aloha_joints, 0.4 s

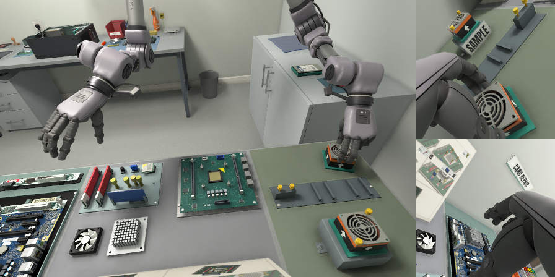R joints 11 3 104 157 57 -165, 608 -248 203, 37 -29 -88, 88 -21 43, 96, tips 15 -12 123, 26 105 124, 5 106 125, -16 106 122, -40 102 103. L joints -4 33 92 40 -51 -13, 461 453 52, 1 1 -100, -98 19 0, 61, tips 15 -9 124, 24 -85 126, 5 -84 126, -12 -43 55, -28 -40 51. Torso joints 579. Base. Camera 960 118 536, -75 -11 -65, -8 99 -7
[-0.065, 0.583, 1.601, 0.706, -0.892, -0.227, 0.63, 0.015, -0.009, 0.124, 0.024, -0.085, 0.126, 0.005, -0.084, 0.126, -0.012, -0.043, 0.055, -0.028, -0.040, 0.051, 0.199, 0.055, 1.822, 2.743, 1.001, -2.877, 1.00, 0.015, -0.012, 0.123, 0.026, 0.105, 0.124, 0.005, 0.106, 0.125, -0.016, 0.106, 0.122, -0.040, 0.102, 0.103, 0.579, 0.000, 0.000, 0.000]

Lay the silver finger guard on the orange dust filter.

[-0.060, 0.572, 1.581, 0.706, -0.884, -0.251, 0.48, 0.016, -0.024, 0.123, 0.023, -0.077, 0.126, 0.005, -0.076, 0.124, -0.012, -0.042, 0.056, -0.028, -0.041, 0.050, 0.199, 0.055, 1.823, 2.744, 1.001, -2.877, 1.00, 0.015, -0.012, 0.123, 0.026, 0.105, 0.124, 0.005, 0.106, 0.125, -0.016, 0.106, 0.122, -0.040, 0.102, 0.103, 0.579, 0.000, 0.000, 0.000]
